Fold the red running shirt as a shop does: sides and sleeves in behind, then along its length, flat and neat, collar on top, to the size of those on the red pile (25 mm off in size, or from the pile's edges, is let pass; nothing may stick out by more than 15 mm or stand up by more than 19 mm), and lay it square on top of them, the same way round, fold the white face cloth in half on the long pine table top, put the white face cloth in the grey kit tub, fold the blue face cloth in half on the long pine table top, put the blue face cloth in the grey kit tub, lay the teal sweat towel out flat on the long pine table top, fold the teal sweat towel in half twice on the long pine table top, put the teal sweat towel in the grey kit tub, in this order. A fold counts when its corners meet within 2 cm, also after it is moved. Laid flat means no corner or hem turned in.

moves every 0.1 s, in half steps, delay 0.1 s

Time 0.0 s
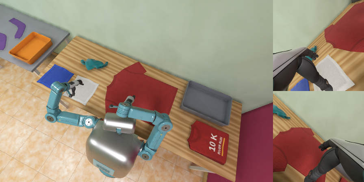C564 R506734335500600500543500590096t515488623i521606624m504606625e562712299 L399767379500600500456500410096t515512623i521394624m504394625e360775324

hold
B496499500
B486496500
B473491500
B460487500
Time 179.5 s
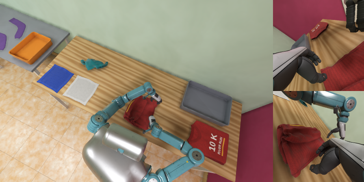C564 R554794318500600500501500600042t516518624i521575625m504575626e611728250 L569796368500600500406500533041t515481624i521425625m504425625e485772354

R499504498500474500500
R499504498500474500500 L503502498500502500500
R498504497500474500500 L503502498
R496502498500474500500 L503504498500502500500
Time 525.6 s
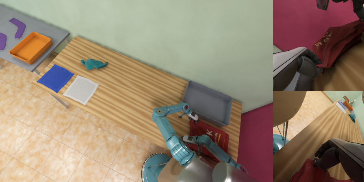C564 R636811281521597488415525547015t516535623i521563624m504566625e697758227 L659811329527595487414530542004t516457620i521438623m505438623e564754323

R484500508505502509500 L479500512504500507500t499505502i500499501
R489498505505504509500t500499500 L483500510505500509500
R491496501505504509500 L488496507503500510500t500503501i500499500
R493492500505504509500 L490490506503500510500t500503501
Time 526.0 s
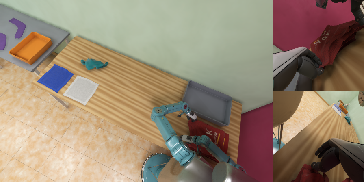C564 R632811283515598491415518550026t515526624i521567626m504567625e696760226 L655811331522597490413524543010t515462623i521437625m505438624e562751324

R491484501505504509500 L490484503503500510500t500503501i500498501m500500501
R493476500505504509500 L493476504505500509500
R493472497505504509500 L493470504505500509500t500508501m500497501
R495468496504504507500e515492498 L495466503503500510500t500509501i500498500m500495500
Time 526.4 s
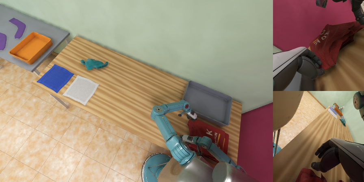C564 R631808283510599494416511552026t515526624i521567626m504567625e698761224 L653808332516598492412518543013t515465624i521435625m505438625e561748325

R496466498504504507500e520480502 L497466502503500510500
R496468498503504505500e521476504 L499470503504500507500
R498474497503502505500e515480502 L501474502503500505500
R499482498502502503500e510488501 L500482500
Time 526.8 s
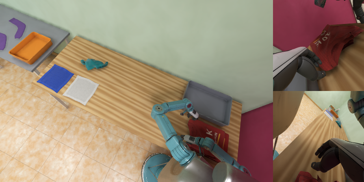C564 R629801282505600497417505555026t515526624i521567626m504567625e702758224 L652801333510599495411511544025t515473624i521433625m505433625e561744326

R500490500 L500488500501500502500
R500496500
hold
hold
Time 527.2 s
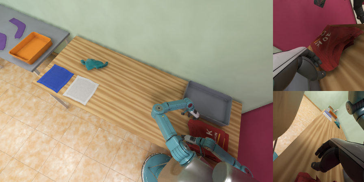C564 R629798282503600498417504556026t515526624i521567626m504567625e703757225 L652798333508600496410509544026t515473624i521433625m505433625e561743327

hold
R500500500t500495500i500505500m500505500
R503498501501500502500
R507496500m500504500
R510494501
R517492501501498502500e515490498
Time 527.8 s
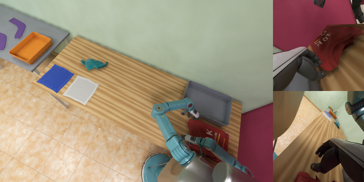C564 R630798282502600499417503556035t515522624i521572626m504572625e704757224 L652798333508600496410509544026t515473624i521433625m505433625e561743327

R523490503e525482494
R534488503502498503500e533474492
R542486503502498503500e536478485
R553486503502498503500
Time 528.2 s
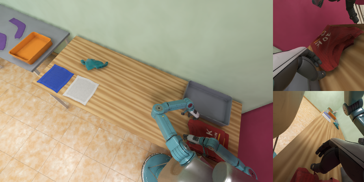C564 R635795283501600500417501555035t515522624i521572626m504572625e708753223 L652798333508600496410509544026t515473624i521433625m505433625e561743327

R560488503502498503500
R567490502502498503500
R574490502503498505500
R588492503504496507500
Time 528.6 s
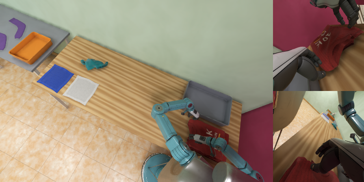C564 R647793283498600501416498554035t515522624i521572626m504572625e716751218 L652798333508600496410509544026t515473624i521433625m505433625e561743327

R598496504506494510500
R592498505506494510500
R579498503504496507500
R572498503501496506500 L500500500
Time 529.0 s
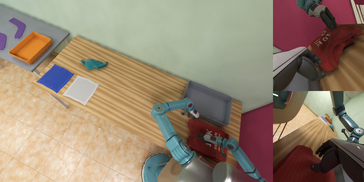C564 R666792284491599505414490551035t515522624i521572626m504572625e723752208 L652798333508600496410509544026t515473624i521433625m505433625e561743327

R571500501501496506500
R570500500503496505500
R570498500503496505500
R570498500503496505500
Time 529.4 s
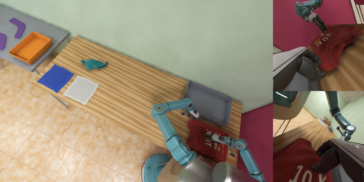C564 R680791284487599507413485548035t515522624i521572626m504572625e726752204 L652798333508600496410509544026t515473624i521433625m505433625e561743327

R572500499504496507500
R580500493505496509500
R584500489506496510500
R577502484506496510500
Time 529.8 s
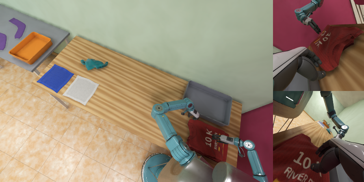C564 R696791284481598509413479545035t515522624i521572626m504572625e727752201 L652798333508600496410509544026t515473624i521433625m505433625e561743327

R563504480505496509500
R553508479502496508500
R547510481502496508500
R539512483504496507500
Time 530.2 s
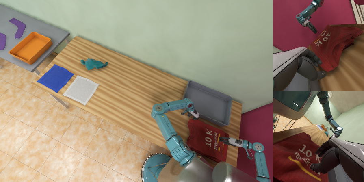C564 R708791281474596513414471541035t515522624i521572626m504572625e728752199 L652798333508600496410509544026t515473624i521433625m505433625e561743327

R534514486503496505500
R526514489501496506500
R518512491501498506500
R511510495502498503500
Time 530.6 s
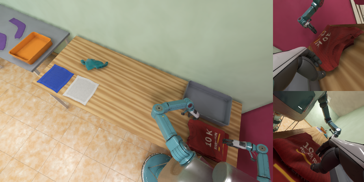C564 R717794277468594514414465538035t515522624i521572626m504572625e728752200 L652798333508600496410509544026t515473624i521433625m505433625e561743327

R507508496
R504506500501500502500
R502504499
R500502500
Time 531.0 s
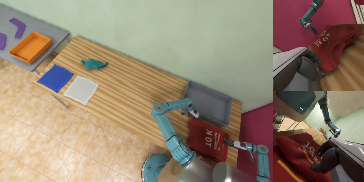C564 R719796276466593515415463537035t515522624i521572626m504572625e727753201 L652798333508600496410509544026t515473624i521433625m505433625e561743327

hold
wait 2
R500502500
R500506500500502500500
R500514500500506500500
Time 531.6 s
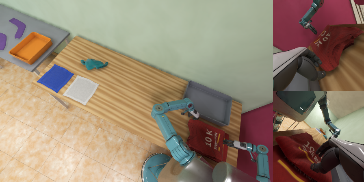C564 R719797276466593515415463537035t515522624i521572626m504572625e727753201 L652798333508600496410509544026t515473624i521433625m505433625e561743327

R501518502500510500500
R501522502500512500500
R501522502500512500500
R501524502500512500500
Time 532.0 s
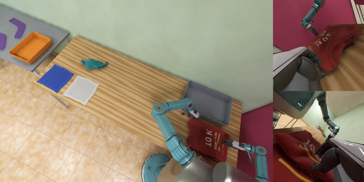C564 R719801276467593517418463543035t515522624i521572626m504572625e727755199 L652798333508600496410509544026t515473624i521433625m505433625e561743327

R501524502500512500500
R501524502500510500500
R500524500500510500500
R501522502500512500500
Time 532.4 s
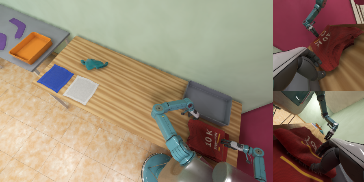C564 R719806277468593520421463549035t515522624i521572626m504572625e726758196 L652798333508600496410509544026t515473624i521433625m505433625e561743327

R501520502500510500500e501506486
R500514500500508500500e501502490
R500508500e499502494
R498506501
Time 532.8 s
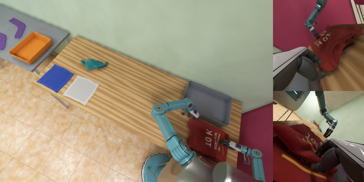C564 R719809277470593522425463555035t515522624i521572626m504572625e726760194 L652798333508600496410509544026t515473624i521433625m505433625e561743327

hold
Rt500499500
Rt500498500
hold
R500502500501500502500t500504501i500494500m500495500
R498504501504500502500
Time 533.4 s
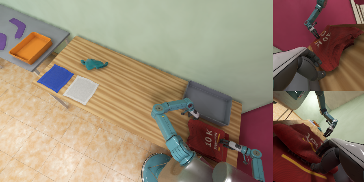C564 R719809277470593522425463555035t515522624i521572626m504572625e726760194 L652798333508600496410509544026t515473624i521433625m505433625e561743327

R497504502505500504500t500504500i500494500m500495500
R497504502504500507500t500506500i500494500m500494500
R497504502504500507500i500494500
R497504502504500507500t500505500i500494500m500494500
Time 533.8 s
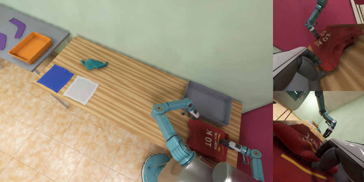C564 R719810278467591524426459554023t515528625i521565626m504566626e725761194 L652798333508600496410509544026t515473624i521433625m505433625e561743327

R497502502504500507500t500505500i500493500m500494500
R499502503504500507500t500505500i500493500m500494500
R498502504505500504500t500505499i500493499m500494499
R497502502505500504500t500506500i500492499m500493499
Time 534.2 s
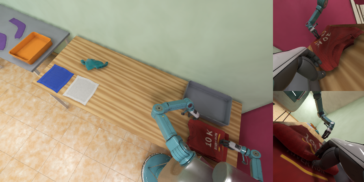C564 R718810278463589527428454552010t515533625i521557626m504560626e724762195 L652798333508600496410509544026t515473624i521433625m505433625e561743327

R498504501503500505500i500493499m500493499
R498504501504500507500i500493498m500494499
R497504502503500505500t500501499i500493498m500493499
R497504502503500505500i499497499m500493499
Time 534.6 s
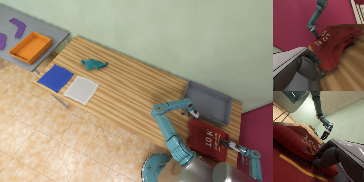C564 R718810279460587530430450551004t515535626i522552626m504555626e723762196 L652798333508600496410509544026t515473624i521433625m505433625e561743327

R497504502503500505500m500493499
R498506501t501516496i498492497m501496497
Rt503527491i498486494m501493495
Rt504535485i498481490m501490493
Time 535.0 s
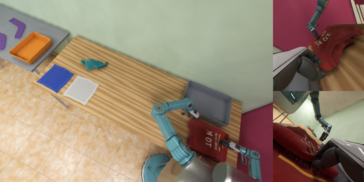C564 R717810279457585531432447550003t514532625i521550625m504551627e722763197 L652798333508600496410509544026t515473624i521433625m505433625e561743327

hold
hold
hold
hold
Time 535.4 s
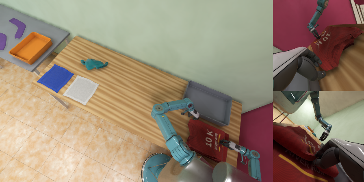C564 R717810279457585532432447550001t514535625i521550626m503552626e722763197 L652798333508600496410509544026t515473624i521433625m505433625e561743327

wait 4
R502502499499500498500
R505502497
R509500495
R511500495496502498500
R513498494
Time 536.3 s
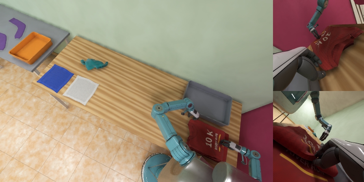C564 R718810279458585531431447550001t514535625i521550625m503553626e722763197 L652798333508600496410509544026t515473624i521433625m505433625e561743327

R511498495498502497500
R511498495
R511496495499500498500
R512496497499500498500
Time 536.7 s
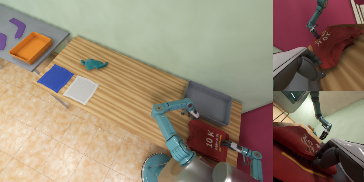C564 R720809278459586530431449552001t514535625i521550625m503553626e723762196 L652798333508600496410509544026t515473624i521433625m505433625e561743327

R512496497498502497500
R510496497
R507498496
R506500499
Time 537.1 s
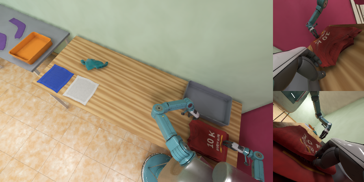C564 R722809277461587530431451553001t514535625i521550625m503553626e724761196 L652798333508600496410509544026t515473624i521433625m505433625e561743327

hold
hold
Rt504532486
R500500500
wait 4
R502500499499500498500
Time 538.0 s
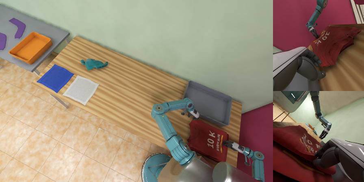C564 R723809277461587530431451553001t514536625i521550625m503553626e724761196 L652798333508600496410509544026t515473624i521433625m505433625e561743327

R503500498
R506500499
R510500497497500499500
R510500497
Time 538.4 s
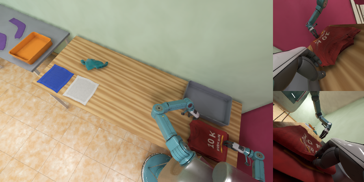C564 R724809277462588529430452553001t514536625i521550625m503553626e724761196 L652798333508600496410509544026t515473624i521433625m505433625e561743327

R511500495498500497500
R512500497498500497500
R514500496498500497500
R514502496498500497500
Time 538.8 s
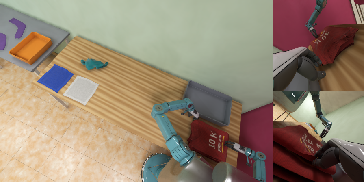C564 R726809276463589528429454554001t514535625i521550625m503553626e725759197 L652798333508600496410509544026t515473624i521433625m505433625e561743327

R513502494498500497500
R511500495
R511500495498500497500
R512500497
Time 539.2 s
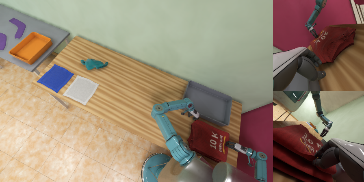C564 R729809275465590527429456554001t514535625i521550625m503553626e725758197 L652798333508600496410509544026t515473624i521433625m505433625e561743327

R511500495
R508500498499500498500
hold
hold
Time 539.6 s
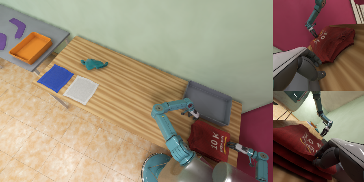C564 R731809274466590526428457554001t514535625i521550625m503553626e726757198 L652798333508600496410509544026t515473624i521433625m505433625e561743327

R502502499
hold
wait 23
L501498497
L503496493501500502500
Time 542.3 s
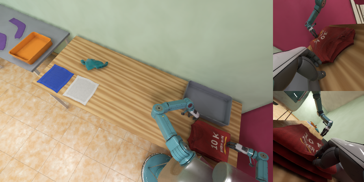C564 R731809274466590526428457554001t514535625i521550625m503553626e726757198 L652798333508600496410509544026t515473624i521433625m505433625e561743327

L504494488
L505492481499498503500
L507490473500498504500
L508488467502496503500
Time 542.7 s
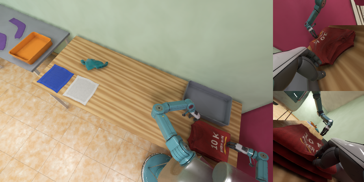C564 R731809274466590526428457554001t514535625i521550625m503553626e726757198 L653797330507600497410507543026t515473624i521433625m505433625e561742327

L509486457502496503500
L509488450503496505500
L511490444501496506500
L510492440501496506500
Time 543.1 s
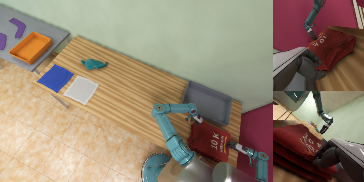C564 R731809274466590526428457554001t514535625i521550625m503553626e726757198 L654794322504600499409504541026t515473624i521433625m505433625e561741327

L511494437501496506500
L509498434502496508500
L508504425503496510500
L510508417505496511500e543520505
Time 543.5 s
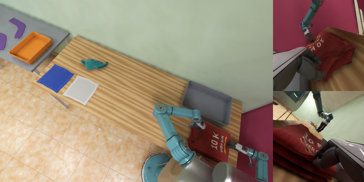C564 R731809274466590526428457554001t514535625i521550625m503553626e726757198 L656793307498600501407498538026t515473624i521433625m505433625e564743328

L510512412505498511500
L508514413505498511500
L505518424505498511500
L503518440505496511500
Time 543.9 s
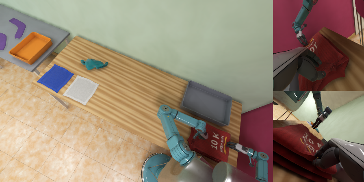C564 R731809274466590526428457554001t514535625i521550625m503553626e726757198 L658796289490599504407489536026t515473624i521433625m505433625e574749328

L503518463503498510500
L502518480502500508500
L500520493500500504500
L498522497499500503500
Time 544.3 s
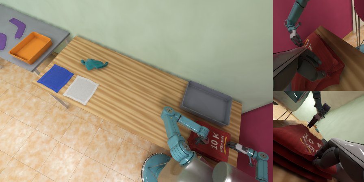C564 R731809274466590526428457554001t514535625i521550625m503553626e726757198 L658800282483598507408482534026t515473624i521433625m505433625e583754326

L499522498501500502500
L501522497501500502500
L502520499501500502500
L500518500501500502500
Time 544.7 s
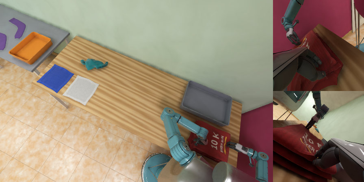C564 R731809274466590526428457554001t514535625i521550625m503553626e726757198 L658804282482598507408480534026t515473624i521433625m505433625e583757325

L500516500
L500512500
L500508500
hold
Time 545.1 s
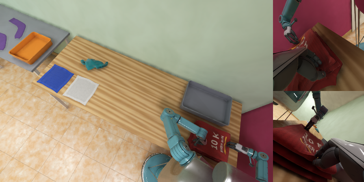C564 R731809274466590526428457554001t514535625i521550625m503553626e726757198 L658807282481598507408480534026t515473624i521433625m505433625e583758324

L498502501501500502500
L497502502
L492502502
L486502504
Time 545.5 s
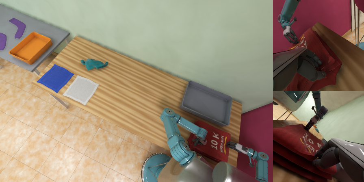C564 R731809274466590526428457554001t514535625i521550625m503553626e726757198 L657808282481598508408479534026t515473624i521433625m505433625e583758324

L484500505m499500500
L485502507
L487502506
L484502505
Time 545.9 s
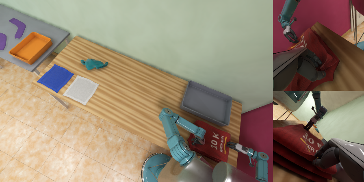C564 R731809274466590526428457554001t514535625i521550625m503553626e726757198 L654808283481598508408479534026t515474624i521433625m504432625e580757325

L484502505
L486502504
L489500505
hold
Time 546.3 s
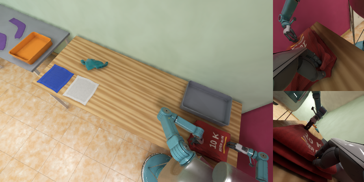C564 R731809274466590526428457554001t514535625i521550625m503553626e726757198 L651808284481598508408479534026t515474624i521432625m504432625e576756325

L497502502m501501501
L498502501
hold
Li500502500
Lm500501499
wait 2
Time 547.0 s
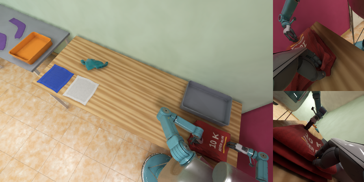C564 R731809274466590526428457554001t514535625i521550625m503553626e726757198 L651808284481598508408479534026t515474624i521432626m505432626e575755325

hold
Lm499500500
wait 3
Li501500500
hold
Li501499499
Li500499499m501500500
hold
hold
Lm500499500
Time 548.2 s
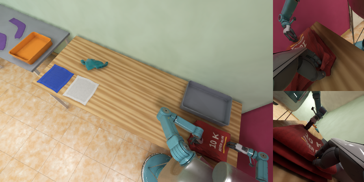C564 R731809274466590526428457554001t514535625i521550625m503553626e726757198 L651808284481598508408479534026t515474624i522432625m504432625e575755325

hold
Li499500501
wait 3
Lm500501499
hold
hold
Lm500500501
L498500501i500501500
L494500501
L489502502
L485502502
